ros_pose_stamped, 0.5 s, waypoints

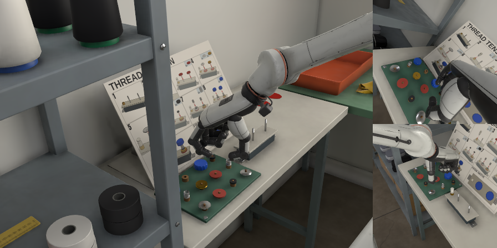R 536 136 52, 1 -1 -100, 88 48 0, 25, tips 24 34 155, 23 99 156, 9 62 105, -14 57 93, -30 56 84. Base. Camera -41 831 656, 62 -62 -48, -72 -69 -5
pose: {position: {x: 0.5365, y: 0.1363, z: 0.0522}, orientation: {x: 0.512, y: 0.859, z: -0.003, w: 0.007}}
gripper: {position: 0.0248}
thumb: {thumb_x: 0.0237, thumb_y: 0.0343, thumb_z: 0.1549}
index: {index_x: 0.0235, index_y: 0.0991, index_z: 0.1563}
middle: {middle_x: 0.0092, middle_y: 0.0618, middle_z: 0.1052}
ring: {ring_x: -0.0140, ring_y: 0.0573, ring_z: 0.0932}
little: {little_x: -0.0301, little_y: 0.0556, little_z: 0.0844}
base: {forward: 0.0000, left: 0.0000, turn_left: 0.000}

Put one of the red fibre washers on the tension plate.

pose: {position: {x: 0.5353, y: 0.1609, z: 0.0315}, orientation: {x: 0.469, y: 0.883, z: 0.001, w: 0.003}}
gripper: {position: 0.0251}
thumb: {thumb_x: 0.0237, thumb_y: 0.0344, thumb_z: 0.1549}
index: {index_x: 0.0236, index_y: 0.0985, index_z: 0.1566}
middle: {middle_x: 0.0092, middle_y: 0.0618, middle_z: 0.1054}
ring: {ring_x: -0.0140, ring_y: 0.0573, ring_z: 0.0940}
little: {little_x: -0.0298, little_y: 0.0555, little_z: 0.0838}
base: {forward: -0.0004, left: 0.0005, turn_left: 0.000}
